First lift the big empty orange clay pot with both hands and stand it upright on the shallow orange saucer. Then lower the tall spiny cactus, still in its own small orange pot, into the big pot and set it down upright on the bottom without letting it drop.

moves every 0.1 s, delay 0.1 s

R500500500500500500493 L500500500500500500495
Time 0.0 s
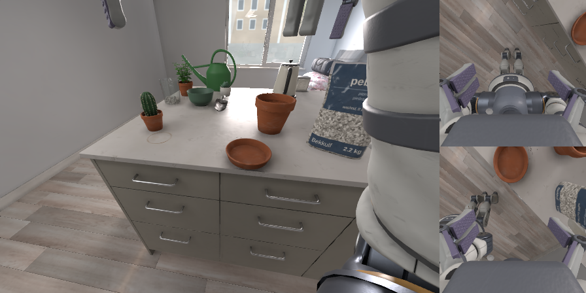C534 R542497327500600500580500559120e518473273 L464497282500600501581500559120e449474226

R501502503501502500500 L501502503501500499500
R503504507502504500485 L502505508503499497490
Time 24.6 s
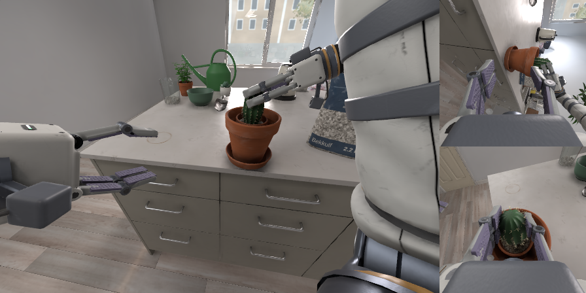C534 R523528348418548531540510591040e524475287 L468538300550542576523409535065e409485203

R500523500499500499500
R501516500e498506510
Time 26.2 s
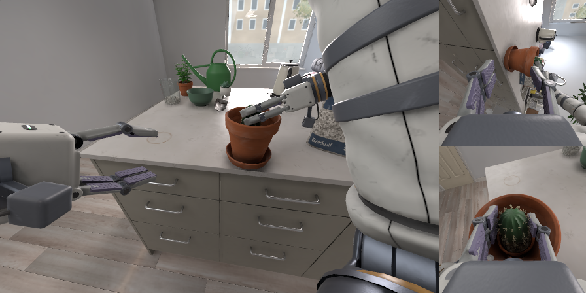C534 R523539349418549530540511591053e524478294 L467539300550542576523409535065e409485203

L500500500
hold
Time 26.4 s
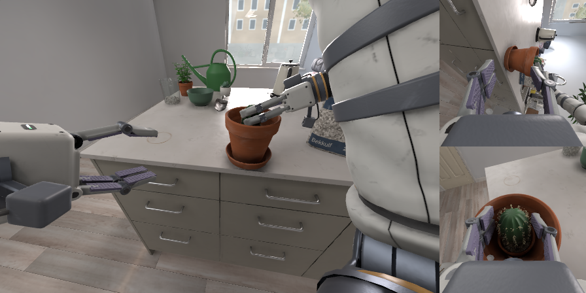C534 R523539349418549530540511591068e524478294 L467538300550542576523409535065e409485203

R502496500
R504491499
R507482497
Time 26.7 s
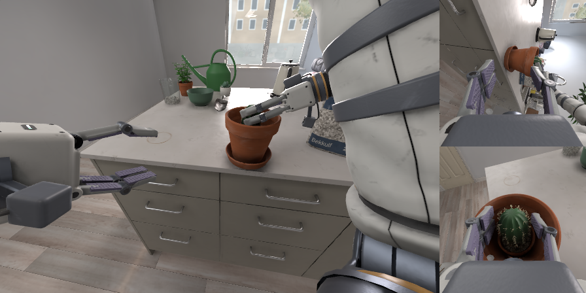C534 R523539349418549530540511591068e524478293 L467539300550542576523409535065e409485203

R509476496500500500515
R512471496e505493489
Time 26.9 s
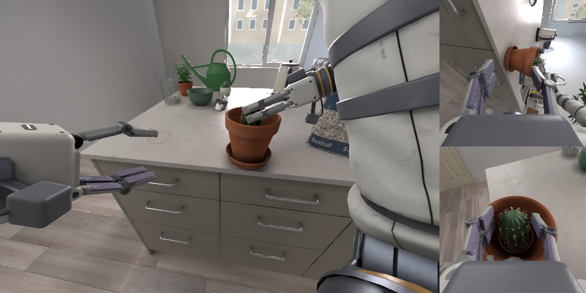C534 R524537348418549530540511591068e525477292 L467538300550542576523409535065e409485203

R514470495500500500540e506493489
R518470493e511492489
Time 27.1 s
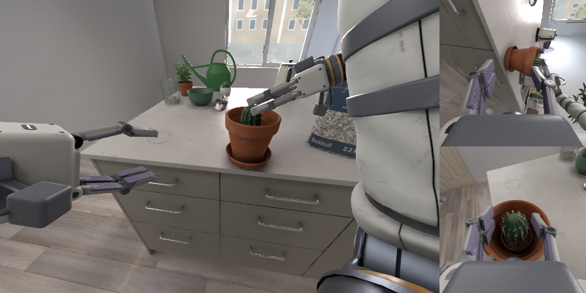C534 R527529347418549530540511591068e526475289 L467538300550542576523409535065e409485203

R523471491500500500540e516492491
R527473490500500500519e519493493
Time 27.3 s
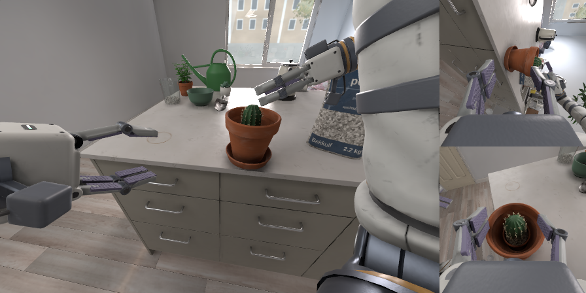C534 R531523346419550530540511591101e529473287 L467538300550542576523409535065e409485203

R528475490e518495496
R522481493e512498501
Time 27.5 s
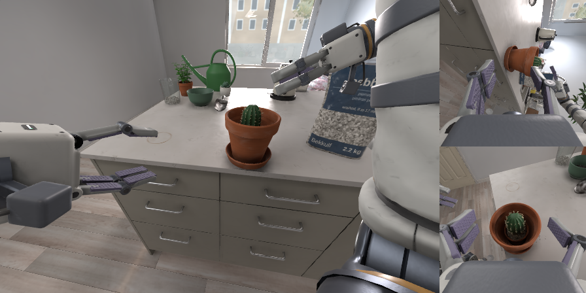C534 R536517344419550530540511591120e532472285 L467538300550542576523409535065e409485203

R514488496e507500503
R506495498e503501502
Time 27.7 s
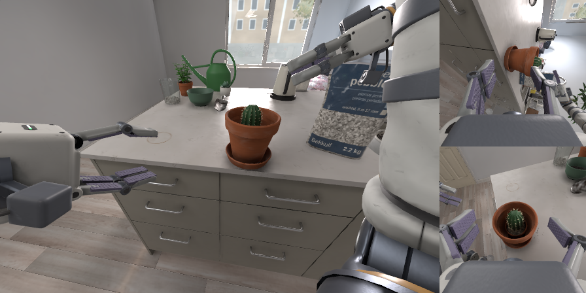C534 R541512342419550530540511591120e535471285 L467539300550542576523409535065e409485204

hold
hold
